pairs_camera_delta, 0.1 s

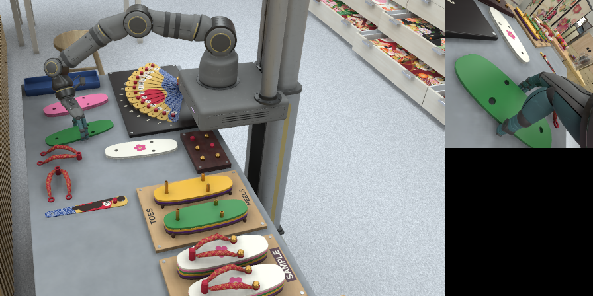R -475 -58 1695, -4 81 58, 56 50 -66, 78, tips 12 -6 104, 18 85 105, 3 84 106. Base. Camera 984, 5 -80 -60

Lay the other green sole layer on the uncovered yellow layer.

position x=+0 y=-3 z=-2 grip=-16 thumb thumb_x=+0 thumb_y=+4 thumb_z=+1 index index_x=+0 index_y=-4 index_z=+1 middle middle_x=+0 middle_y=+1 middle_z=+0 | base forward=+0 left=+0 turn_left=+0.0
